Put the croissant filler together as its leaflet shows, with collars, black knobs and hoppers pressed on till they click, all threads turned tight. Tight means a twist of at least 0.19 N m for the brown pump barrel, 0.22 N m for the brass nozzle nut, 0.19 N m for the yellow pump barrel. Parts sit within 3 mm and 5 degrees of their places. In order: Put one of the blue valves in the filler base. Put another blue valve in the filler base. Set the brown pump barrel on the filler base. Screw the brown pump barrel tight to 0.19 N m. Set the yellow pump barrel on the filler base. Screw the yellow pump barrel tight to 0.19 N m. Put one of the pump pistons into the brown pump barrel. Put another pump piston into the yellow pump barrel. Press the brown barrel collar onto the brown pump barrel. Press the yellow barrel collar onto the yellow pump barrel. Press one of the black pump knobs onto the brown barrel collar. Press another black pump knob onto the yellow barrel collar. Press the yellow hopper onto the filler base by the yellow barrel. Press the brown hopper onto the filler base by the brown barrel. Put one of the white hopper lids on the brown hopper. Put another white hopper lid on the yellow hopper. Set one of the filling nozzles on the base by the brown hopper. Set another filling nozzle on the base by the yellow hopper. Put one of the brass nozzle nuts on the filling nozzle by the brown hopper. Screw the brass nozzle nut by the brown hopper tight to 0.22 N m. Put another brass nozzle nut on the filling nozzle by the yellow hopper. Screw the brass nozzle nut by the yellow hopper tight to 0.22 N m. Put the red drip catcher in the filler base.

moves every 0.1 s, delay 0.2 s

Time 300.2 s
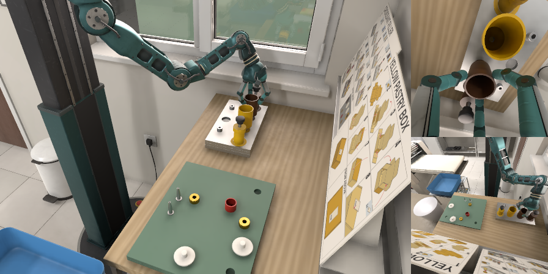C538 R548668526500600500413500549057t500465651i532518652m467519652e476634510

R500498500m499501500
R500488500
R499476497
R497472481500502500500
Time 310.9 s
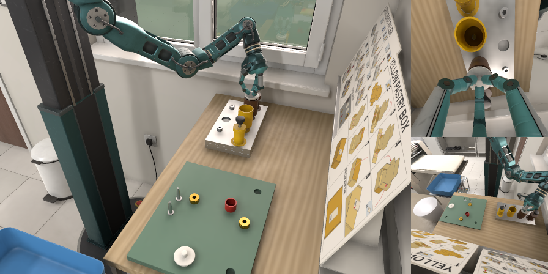C538 R548660526500600500452499588010t500486652i512507652m489507652e483624515

R500505500i491493495m509494495
Ri490493494
R500501500i490493494m509494495
Ri490493494m509494494
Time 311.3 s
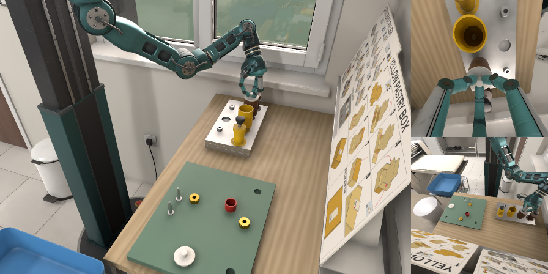C538 R548662526500600500452500588010t500486652i512507652m488507652e483624515

Ri490493494m509494494
Ri490493494m509494494
Ri491493494m509494495
Ri491493494m509494495
Rt500504498i495496497m505497497
Rt500499500i500500501m501500500
R500500500499501500500i501500500m499500500
Rt500499500i501501500m499501500
R500500500500500500500t500498500i502501500m498501500
Rt500497500i502501500m497501500
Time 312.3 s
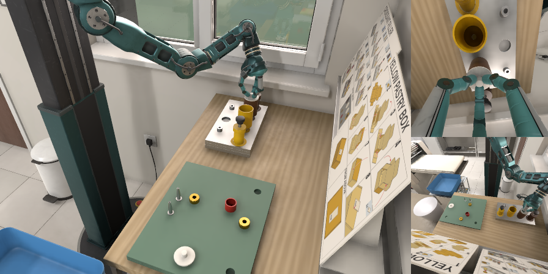C538 R548662526500600500453500588013t500485652i513507652m487507652e483624516

Rt500496500i503502500m497502500
Ri503502500
R500496497t500497500i503502500m497502500
R500487494
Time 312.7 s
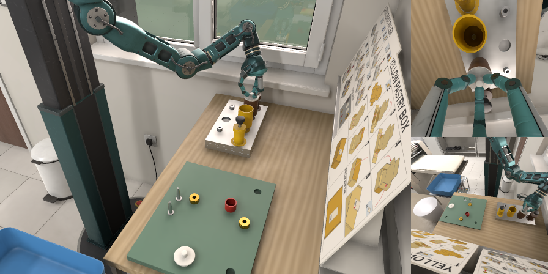C538 R548662526500600500453500588020t500481652i515509652m485509652e483624515

R501484482500501500500i502501500
R503490464500502500500
R503499448500502500500
R503504442500502500500
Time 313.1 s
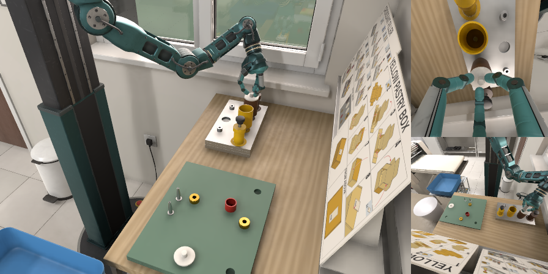C538 R548657521500600500453500588025t500479652i518510652m482510652e484625512

R503506442500502500500m500500501
R504507443500503500500
R504508444
R504508443499502500500
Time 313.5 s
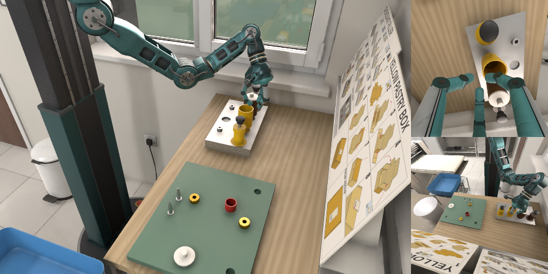C538 R549659500500600500456500590026t500479652i518511652m482510652e483629502

R503508443499503500500
R501508442500503500500
R499509443500502499500
R496509443500502499500
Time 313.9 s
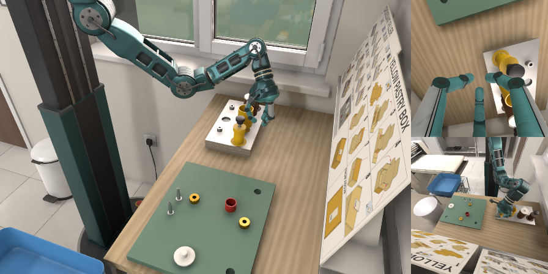C538 R551662477500600500459500591026t500479652i518511652m482510653e483631490

R492508444500503500500
R489508445499503500500
R486509445499503500500
R483509446
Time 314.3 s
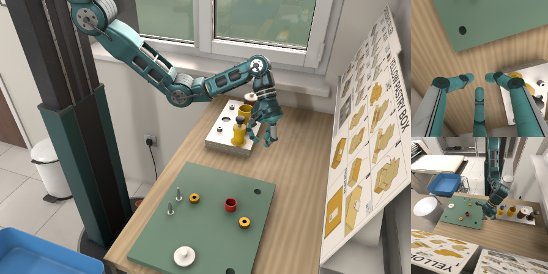C538 R549665453500600501462499593026t500479652i518511652m482510653e482632478

R479508447500502500500
R476508449500503500500
R472509450499503500500
R469509452499503499500
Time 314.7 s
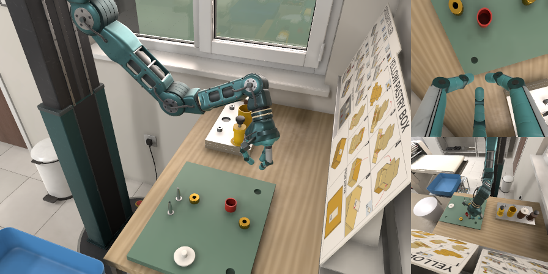C538 R542669430500600501465499594026t500479652i518511652m482510653e477633467

R467508454
R464508456500503500500
R462508457
R461508460500503500500
